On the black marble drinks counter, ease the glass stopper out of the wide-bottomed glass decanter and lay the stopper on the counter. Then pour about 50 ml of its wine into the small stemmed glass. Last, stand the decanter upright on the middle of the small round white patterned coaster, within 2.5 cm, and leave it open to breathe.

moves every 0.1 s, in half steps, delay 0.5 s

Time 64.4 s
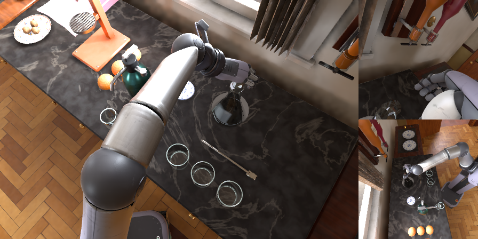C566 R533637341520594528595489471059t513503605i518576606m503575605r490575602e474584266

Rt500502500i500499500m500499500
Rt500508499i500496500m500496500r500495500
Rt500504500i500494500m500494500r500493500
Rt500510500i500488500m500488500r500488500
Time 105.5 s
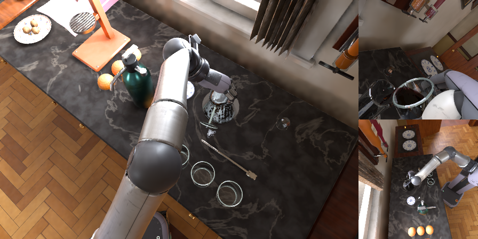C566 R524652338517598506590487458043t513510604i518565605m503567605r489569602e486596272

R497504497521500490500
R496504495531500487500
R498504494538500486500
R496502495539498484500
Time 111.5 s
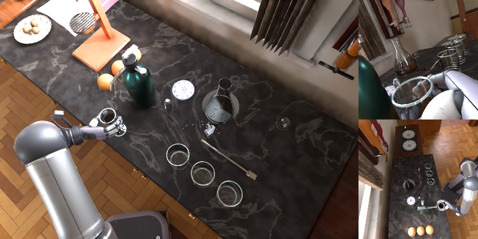C566 R433681333543536583589498455049t514507604i518568606m503569606r490572602e427608285

R494492487t500495500m500505500
R486482472t500496500
R475468453
R469450437
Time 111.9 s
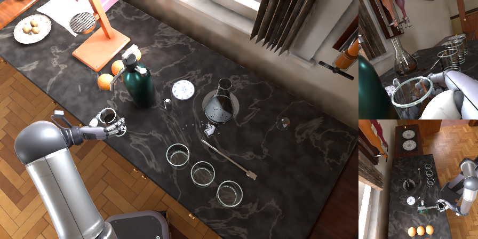C566 R433681333543536583589498454069t513498604i518580606m503579606r489580603e427608285

R479424431
R503406434503500500500
R543398455
R581408480
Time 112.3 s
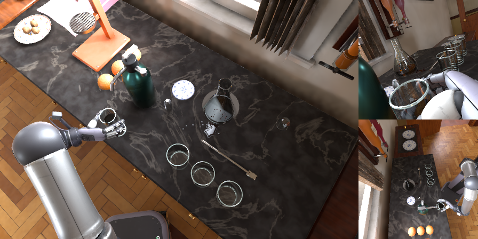C566 R432680331543536583589498455078t513494604i518584606m503584606r489584603e426607284

R612432506503500500500
R632458523503500497500t500504500i499496500m500497500r500497500
R640482532t500505500m500496500r500496500
R641498537502500496500t500505500i500496500m500496500
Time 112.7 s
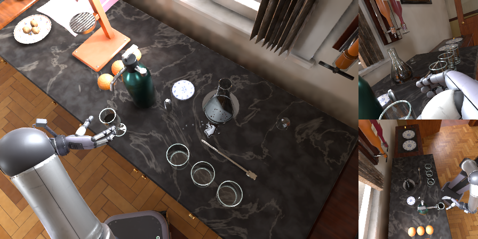C566 R429668320543535583589498455078t513494604i518584606m503584606r489584603e427598278

R642508538t500501500i500501500m500500499r500497500
R643516540502498496500t500508501i500496501m500498500
R645518538502496496500t500502500i500499500m500499500
R645520535502492496500t500509500i500495500m500497500
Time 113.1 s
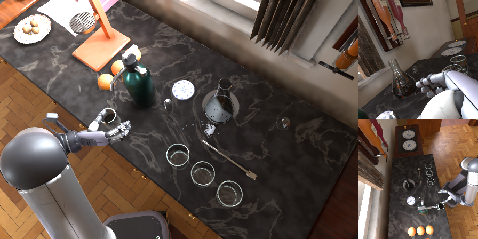C566 R447657321543534584589499455074t513496605i518582606m503583606r489583603e440587272

R645518533503486497500t500514500i500493500m500496500
R647518529503480497500t500499500i500502500m500499500
R649516522504472499500t499492499i500503499m500501500
R649516513503464500500
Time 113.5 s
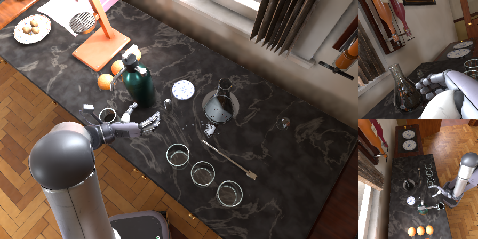C566 R469658328543532585590498456065t513502605i517579606m503580605r489580603e453585272

R640514503504456502500t500494499
R628512495503452503500
R613510492503450503500
R601510497501450502500e583518452
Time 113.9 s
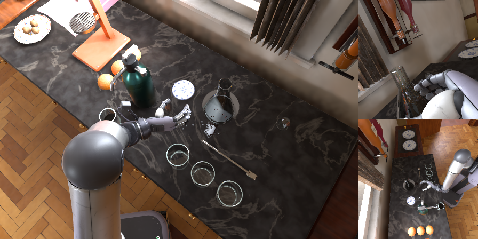C566 R493661334536530588593497463055t513509605i517576606m503577605r489579603e464586272

R587510509501454502500e561524473
R572508519501462502500e540526494
R547504520498474501500e523520502
R525502513
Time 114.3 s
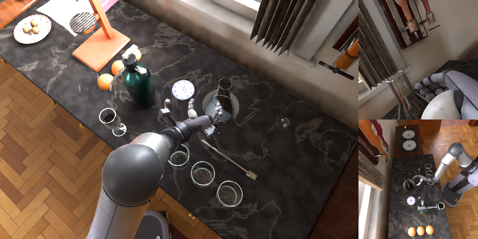C566 R514664335515529595599499485066t513500604i518578605m503579605r489579603e479587267

hold
hold
hold
hold
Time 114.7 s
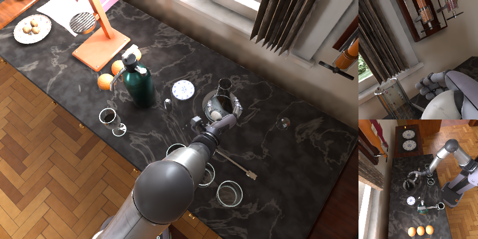C566 R527665337491527596600500510066t513500604i518578605m503579605r489579603e491591261

R494506532t500504500i500498500m500499500r500497500
R489512563t500509501i500495501m500498500
R486518584t500504500i500498500m500499500
R486516587t500508500i500494500m500497500r500494500
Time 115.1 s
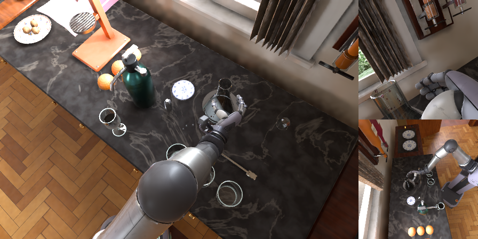C566 R529666338487528595599500514066t513500604i518578605m503579605r489579603e492592262

R488512574t500503500i500494500m500493500r500494500
R489508557t500504500i500495500m500488500r500490500
R493504535t500504500i500495500m500495500r500495500
Ri500495500m500495500r500496500
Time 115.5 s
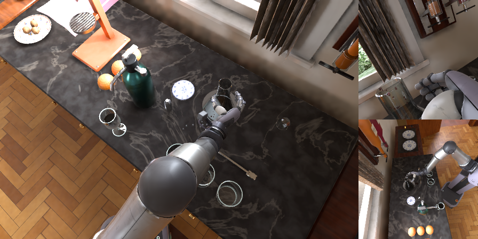C566 R529667344487528595599500514059t513505605i517576605m503578605r490577602e492593264

Rt500508500i500495500
Rt501517497i500490499m500494499r500495500
Rt500504500i500495500m500495500r500495500
Rt500503500i500495500m500495500r500494500
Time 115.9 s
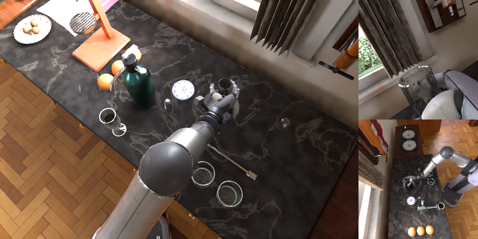C566 R527669356487528595599500514047t513510605i517570605m503569605r490569603e490599271

Rt499499501i500501500m500496500r500494500
Rt500502500m500495500r500494500
Rt500503500m500495500r500494500
Rt500503500m500496500r500494500
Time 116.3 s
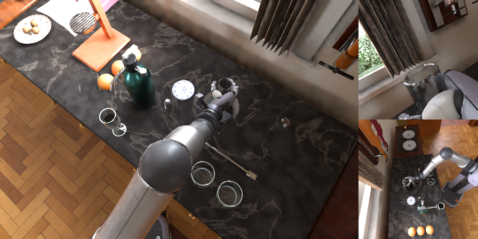C566 R527669357487528595599500514029t513521604i517562605m503565605r490565603e490600272

Rt500503500i500501500m500495500r500499499
Rt500503500m500495500
Rt500498500m500495500
Rm500495500
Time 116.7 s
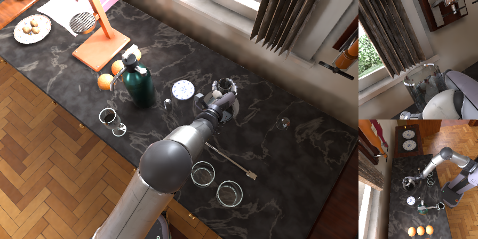C566 R527669357487528595599500514026t513521604i517561605m503559605r490558603e490600272

Ri500501500m500495500
Rm500495500
Rm500495500r500501500
Rm500495500
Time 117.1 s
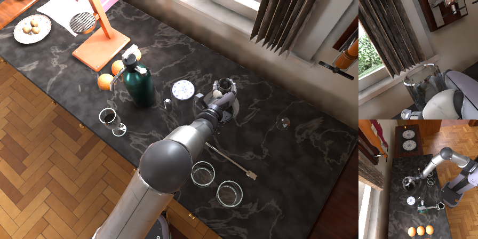C566 R527669357487528595599500514021t513525604i517562605m503553605r490557602e490600272

Rm500495500
Rt501511497i500494499m500498498r500499500
Rt502523492i500487497m501495496r500497499
R496498498t503531486i500482495m501493495r500496499
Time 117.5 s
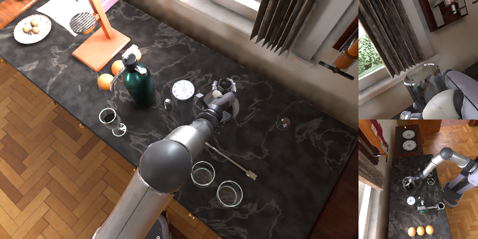C566 R527669357487528595599500514021t513522604i518563605m503548605r490557602e490600272

Rt502522490m501493496r500495499
Rt501517493i499491498m500492497r500494499
Ri499495499
Ri500496500r500494498
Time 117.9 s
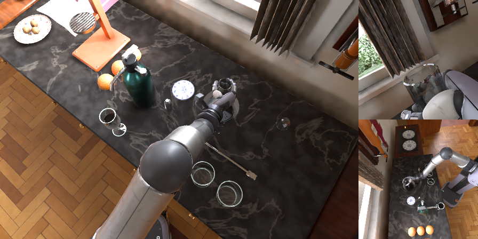C566 R527669357487528595599500514013t513526603i517560605m503544604r490558602e490600272

Rt502519491
hold
R494488500503500500500
R491468505507498502500i499494498m501495498r501496499
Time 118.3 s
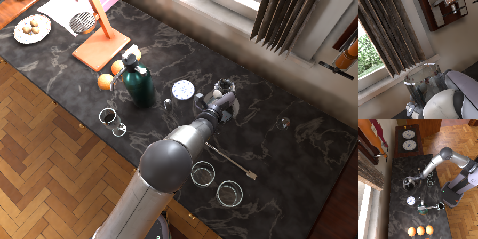C566 R527669357487528595599500514000t514535600i518550602m504540602r490556601e490600272

R479448521507492502500
R461428547507480502500
R440426568504468499500e493486495
R423436585502460496500
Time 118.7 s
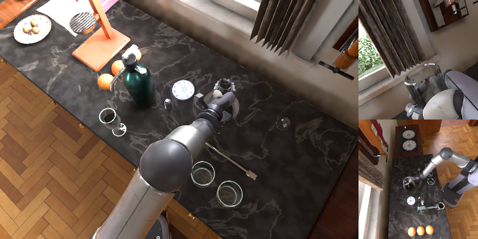C566 R527669357487528595599500514000t513533601i518551603m503540602r489554601e490600272

R411458593502456493500
R402478591503456492500
R391496573503460495500
R385508547499466498500
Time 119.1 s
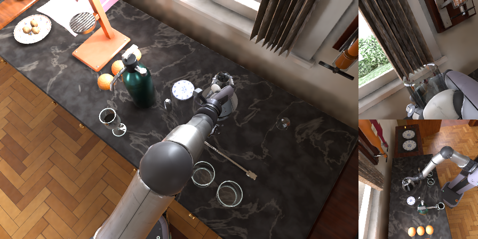C566 R523663362481524595598500520000t512533601i517550602m504540603r490552600e490598271

R389518522496474501500
R405524503495480504500
R428528496495488504500
R452530494497492503500
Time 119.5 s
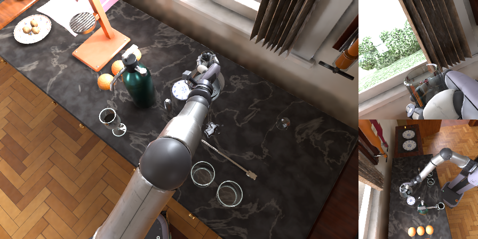C566 R509657376460523589591497542000t513533601i517550602m504540603r491552600e490600273

R472528495496496501500
R483524496
R490516495
R495506494497498497500
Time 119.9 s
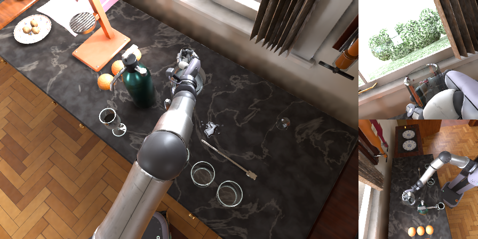C566 R493660381448523582584498554000t513533601i517550602m504540603r491552600e488603277

hold
hold
hold
hold
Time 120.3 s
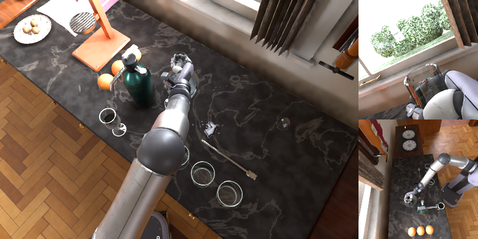C566 R487667381445523580583501556000t513533601i517550602m504540603r491552600e487606280

R497498497500500500500t502510497i500498500m500498499
Rt499500500i500501500m499500500r500499500
Rt500499500i500501500m500502500r500502500
R500498497t500499499i500502500m500503500r500503500
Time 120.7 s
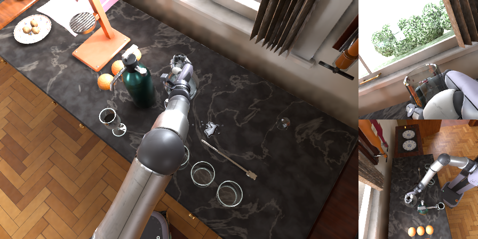C566 R487668381445524580582500557000t513533601i517550602m504540603r491552600e487606280

Rt501499499i500503500m500504500r500505500
Rt501492501i500510502m500514502r500509501
Rt501484503i501519503m500518502r500511501
Rt501481503m500519502r499508501
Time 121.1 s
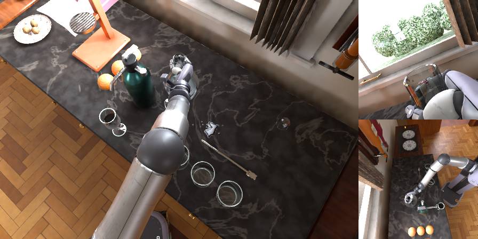C566 R487667381445524580582500557003t512530602i517551602m503541603r490552600e487607280

Rt500490502i501508501
Ri500499500r499502501
Ri500495500
Rt500501500
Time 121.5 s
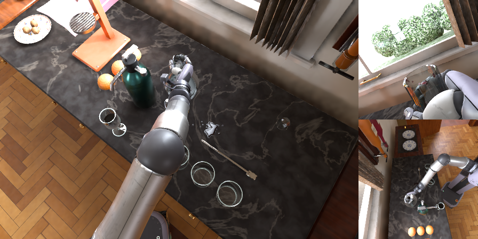C566 R487667380445524580582500557016t512526602i516558603m503550604r490559601e487607280

R499494496t500493500i500505500m500509500r500508500e493494501
R502486490t500484500i500515500m500517500r500515500e496490495
R505474485t500479499i500520499m500522500r500522500e502480485
R510462478t500483498m500517499
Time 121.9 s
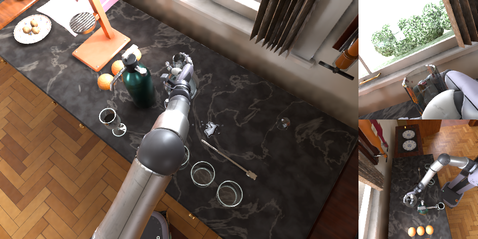C566 R487668380445524580582500557042t513512605i517569605m503565605r489566602e487607280

R518444469i500507499m501510499r500510499
R524426461t500496499i500504499
R530410452
R532402448
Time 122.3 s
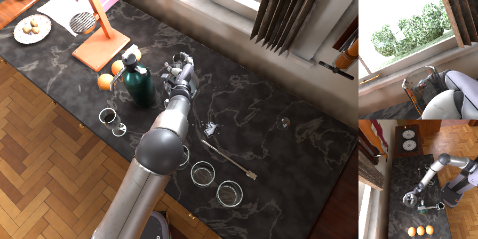C566 R487667380445524580582500557061t513503605i517576606m503576606r489576603e486606280

R530404450
R527414455
R521434466
R511460480
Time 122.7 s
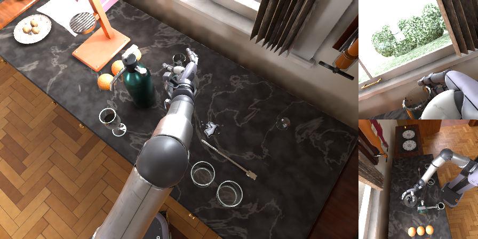C566 R491658375445524580582500557081t513490603i517588604m504590605r489590602e488600274

hold
hold
hold
hold
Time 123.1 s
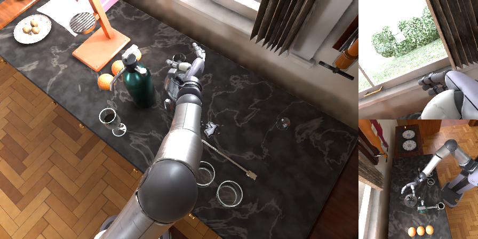C566 R496643368445524580582500557081t513489603i517589604m504590605r489590602e492592262

hold
hold
R499498498
hold
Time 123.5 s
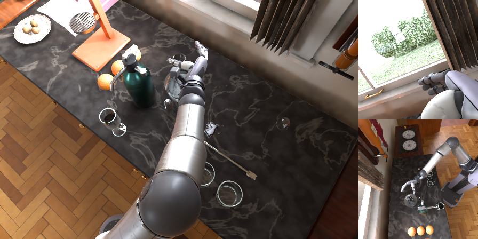C566 R497640366445524580582500557081t513489603i517589604m504590605r489590602e493590257

hold
hold
hold
hold
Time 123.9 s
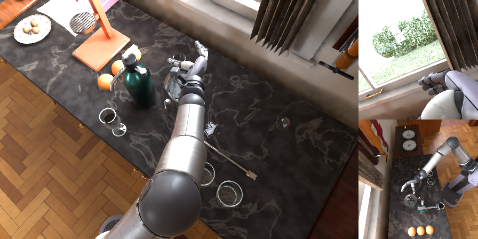C566 R497640366445524580582500557081t513489603i517589604m504590605r489590602e493590257

hold
hold
hold
hold
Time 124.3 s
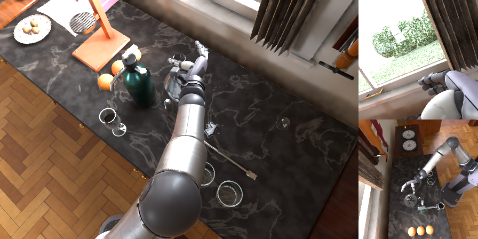C566 R497640366445524580582500557081t513489603i517589604m504590605r489590602e493590257

hold
hold
hold
hold
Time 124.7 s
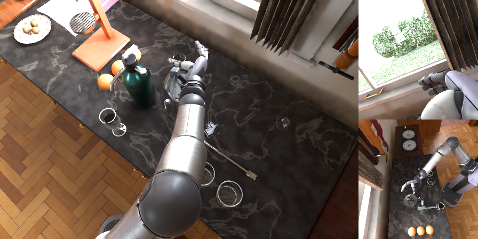C566 R497640366445524580582500557081t513489603i517589604m504590605r489590602e493590257

hold
hold
hold
hold
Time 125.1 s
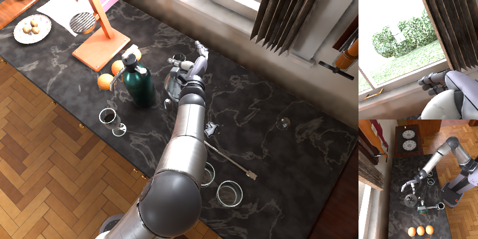C566 R497640366445524580582500557081t513489603i517589604m504590605r489590602e493590257

hold
hold
hold
hold
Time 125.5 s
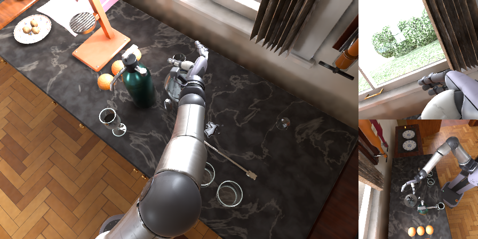C566 R497640366445524580582500557081t513489603i517589604m504590605r489590602e493590257

hold
hold
hold
hold
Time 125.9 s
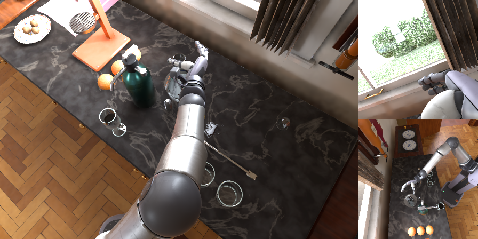C566 R497640366445524580582500557081t513489603i517589604m504590605r489590602e493590257

hold
hold
hold
hold
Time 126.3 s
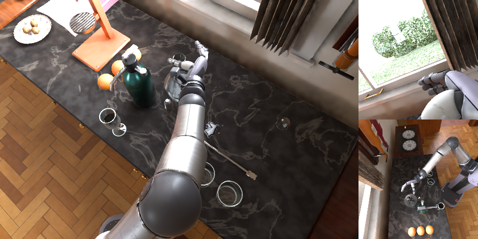C566 R497640366445524580582500557081t513489603i517589604m504590605r489590602e493590257

hold
hold
hold
hold
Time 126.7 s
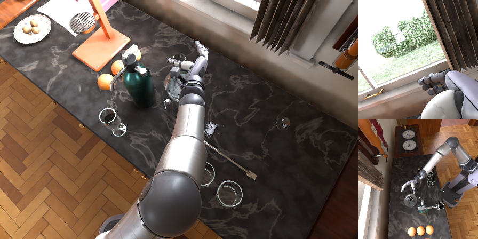C566 R497640366445524580582500557081t513489603i517589604m504590605r489590602e493590257

hold
hold
hold
hold
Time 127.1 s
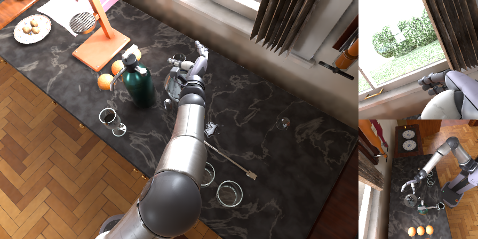C566 R497640366445524580582500557081t513489603i517589604m504590605r489590602e493590257

done
